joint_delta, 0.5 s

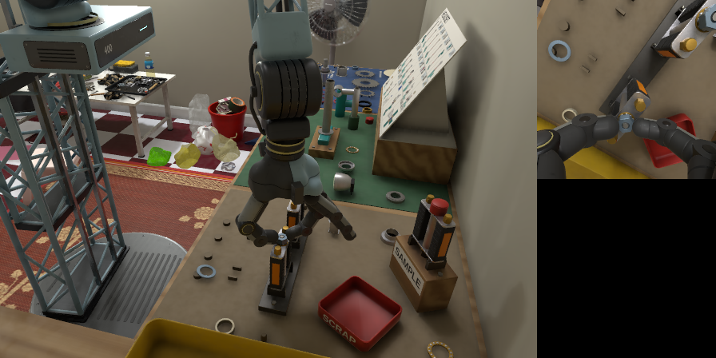R joints 12 54 -29 104 45 34 -95, 595 -368 882, 0 0 -100, 91 42 0, 14, tips 0 -20 157, 30 117 163, 0 17 159, -30 117 163. Torso joints 621. Base. Camera 634 -916 1359, -10 84 -54, 99 12 0

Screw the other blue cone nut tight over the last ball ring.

R433538404499614558911486t500517491i500485510m500476486r500485510 T499 B500500500
